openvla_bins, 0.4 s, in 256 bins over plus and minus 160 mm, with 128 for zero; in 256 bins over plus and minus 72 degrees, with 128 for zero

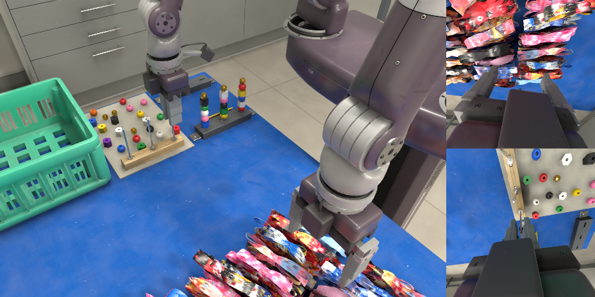R -112 -72 773, 0 73 68, -57 -56 60, 16. L 146 146 517, 0 73 68, -56 -57 61, 94. Base. Camera 566, 0 -73 -68

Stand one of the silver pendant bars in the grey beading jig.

128 139 138 128 128 128 43 128 128 128 128 128 128 255 128 128 128
